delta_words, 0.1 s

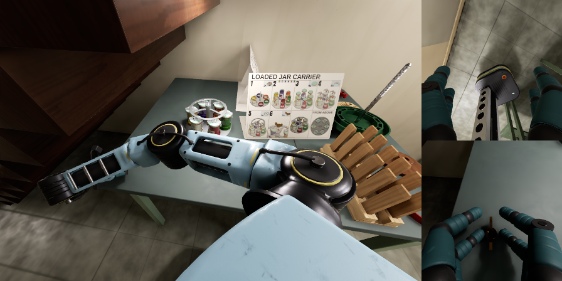R -363 488 338, 6 64 76, 100 0 -7, 22, tips 19 -20 130, 19 18 130, -19 19 130, -19 -19 130. L -449 384 -341, 0 100 0, -30 0 96, 112, tips 19 66 131, 19 -66 131, -19 -66 131, -19 66 131. Base. Head -47 46. Camera 516, 0 72 69, 100 0 0

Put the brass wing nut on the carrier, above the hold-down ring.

R right 0 tipaway 0 close 6t500503501i500497501m500498501r500502501 B500500500 E501500
